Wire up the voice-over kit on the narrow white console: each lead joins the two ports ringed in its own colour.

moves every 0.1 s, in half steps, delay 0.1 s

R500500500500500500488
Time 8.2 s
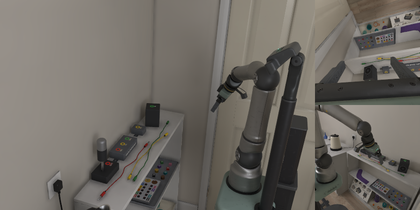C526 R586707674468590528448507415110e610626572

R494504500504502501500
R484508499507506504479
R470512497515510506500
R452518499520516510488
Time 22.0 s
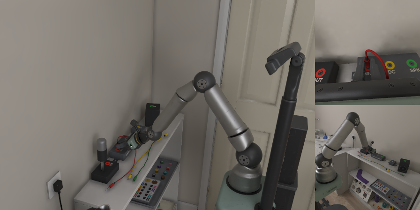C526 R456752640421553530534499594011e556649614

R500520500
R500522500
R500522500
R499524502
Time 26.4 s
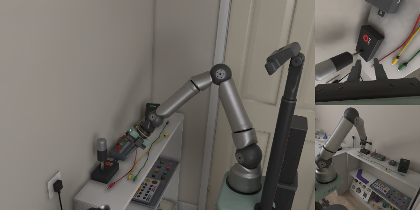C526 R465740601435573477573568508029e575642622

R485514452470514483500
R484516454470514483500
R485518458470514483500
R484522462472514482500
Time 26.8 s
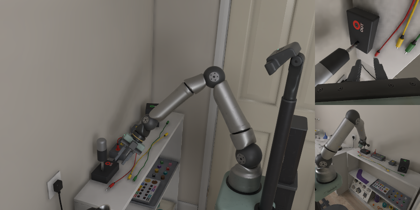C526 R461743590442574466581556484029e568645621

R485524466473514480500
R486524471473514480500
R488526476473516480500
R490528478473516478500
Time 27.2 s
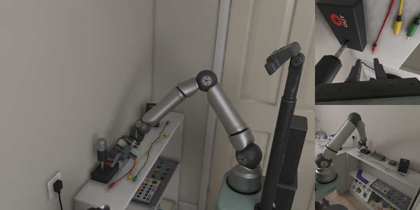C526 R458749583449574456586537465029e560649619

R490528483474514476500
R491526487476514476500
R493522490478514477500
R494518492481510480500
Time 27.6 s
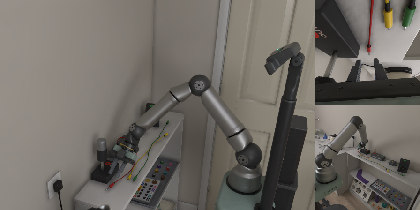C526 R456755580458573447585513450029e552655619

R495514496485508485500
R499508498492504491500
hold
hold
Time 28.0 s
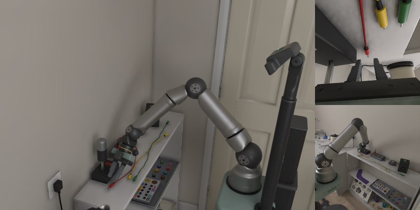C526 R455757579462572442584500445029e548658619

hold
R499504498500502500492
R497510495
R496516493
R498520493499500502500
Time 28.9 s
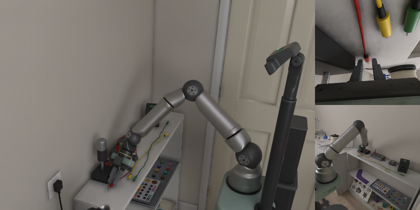C526 R455764577461572442583500444021e545662621

R499510502
R500506500
hold
hold
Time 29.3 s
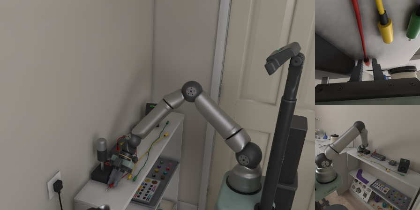C526 R455766577461572442583500444021e544664622

R500500500500500500479
hold
hold
hold
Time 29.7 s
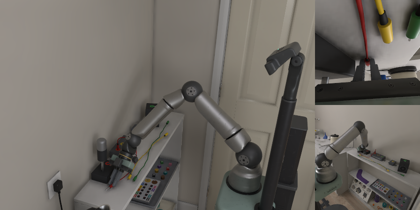C526 R455766577461572442583500444012e544664622

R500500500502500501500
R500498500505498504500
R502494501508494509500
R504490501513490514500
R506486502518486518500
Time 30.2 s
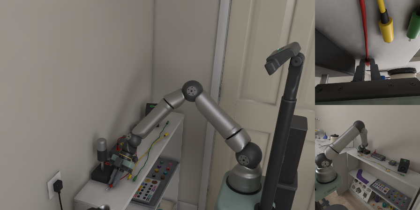C526 R455765577460572444584505446012e545663621

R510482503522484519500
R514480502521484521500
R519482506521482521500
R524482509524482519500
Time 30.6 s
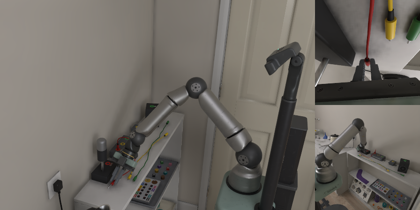C526 R457761577455574450587525458013e550658622

R528482510524482517500
R532480513524482517500
R530480517524482517500
R528478518524482517500
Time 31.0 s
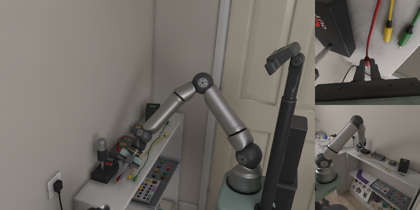C526 R462758579451576456587542474011e557653623

R521476523525482515500
R513474527527484516500
R507472527527482516500
R501472532527482514500
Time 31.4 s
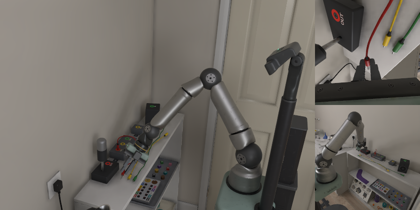C526 R468752585446576465582557499011e565647622

R495472532525482514500
R490472535527482514500
R489474538528482512500
R488478536528482510500
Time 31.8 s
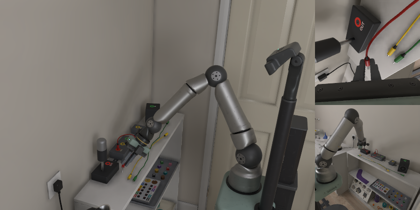C526 R467746592441576473573564523011e570643619

R483482537528484510500
R481486536528484510500
R482488534528482510500
R480490532528482510500
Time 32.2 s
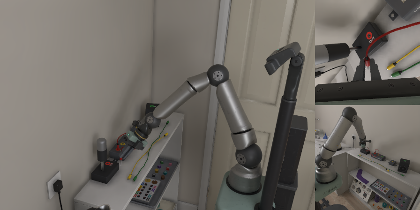C526 R463741600438577482563562546011e571641616

R480494526529482508500
R479496521529484508500
R475496516531484509500
R474498511531482507500
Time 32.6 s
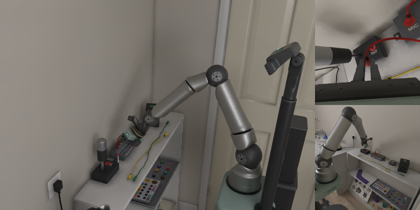C526 R459740606435575490551554567011e569641614

R476502505530482504500
R476504504530484504500
R475506499532484505500
R479508500530484503500
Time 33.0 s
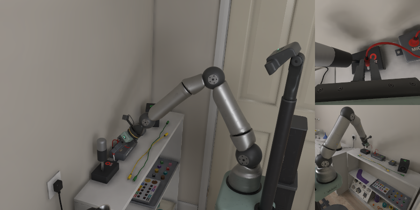C526 R453740608432573498539538584011e564641607

R481510501530484503500
R483512501530484503500
R485512502531486501500
R489512503529488500500
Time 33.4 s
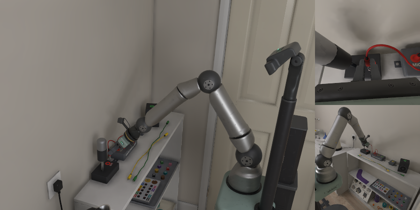C526 R449742608430571506526517595011e558642597

R493508502523490500500
R498506501515492500500
hold
R499502502
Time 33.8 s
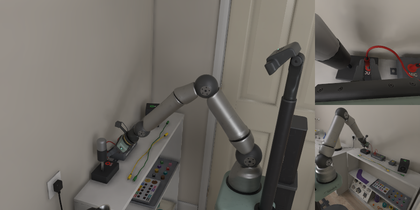C526 R447744608429569513518501598011e554643588

R500500500500500500500
hold
hold
R500500500501500504500
R500500500502500509500
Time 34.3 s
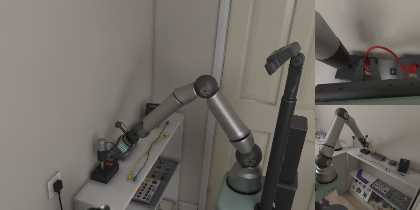C526 R447744608429569513518500598011e554643588

R500500500502500513500
R499500502504500516500
R500500500503500518500
R500500500503500518500e490504483
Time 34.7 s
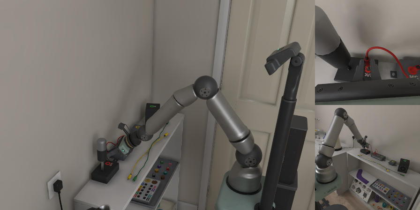C526 R447744608422561514518500598011e554643586

R500500500504500516500
R500500500503500511500
hold
hold
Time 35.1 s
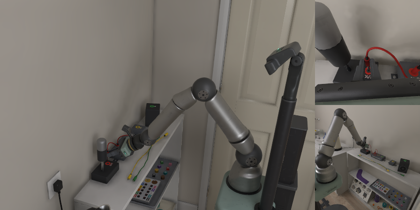C526 R447744609416552515518500598011e552644583

hold
R500502500
R500504500
R501508498499500498500
R501510498
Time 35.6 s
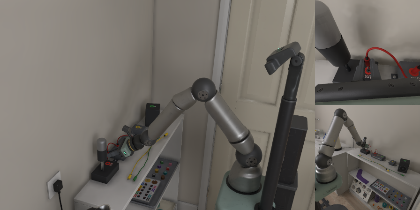C526 R447745609416553515518500598011e551644583

R500510500500500500500
R500510500
R500510500
R500510500
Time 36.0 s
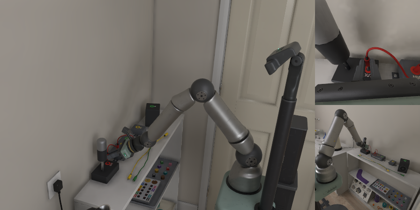C526 R447747608417553515518500598011e550645583

R500510500
R500512500
R500512500
R500512500
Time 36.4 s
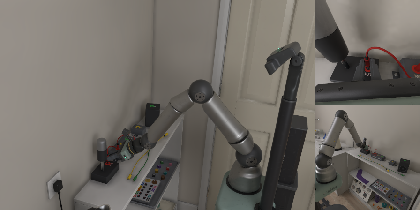C526 R447749608416553515518500598011e549647583

R500516500
R500520500
R500516500
R502518501
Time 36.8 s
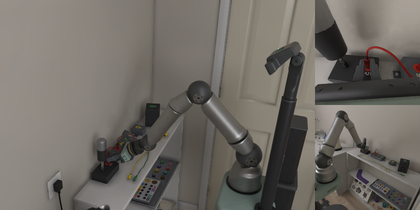C526 R447751608416552515518500598011e547648583

R500522500
R500524500
R502528499
R502532499
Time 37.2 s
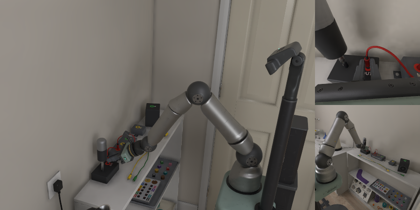C526 R447752609415550515518500598011e546649583

R500530500
R500522500
R500528500
R500532500
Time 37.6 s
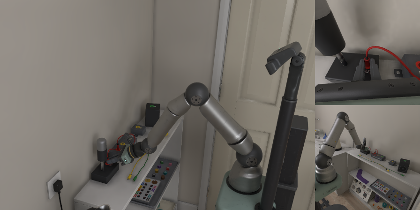C526 R447754609415550515518500598011e545650583

R500536500
R498502501500500500500
hold
hold
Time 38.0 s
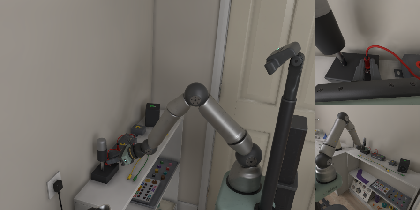C526 R447755609414549515518500598011e544650583

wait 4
R498498501
hold
hold
R498498501500500500515
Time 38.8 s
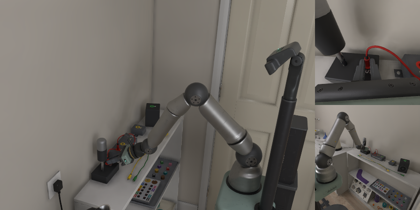C526 R447755609415550515518500598011e544650584

hold
hold
R501500498
R501498498498500499500
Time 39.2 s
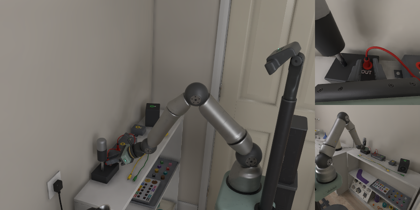C526 R446754609415550515518500598026e545650584

R504494499492502498500
R509490498482504497500
R514486494473506494500
R519486493467508491500
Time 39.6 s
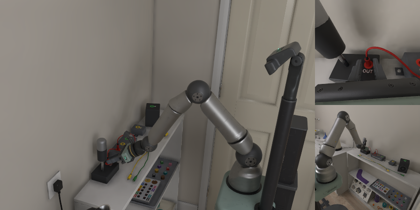C526 R447753608415552513519507598026e547648586

R522482490465510490500
R524482488465510490500
R525482486465510490500
R525484486466512488500
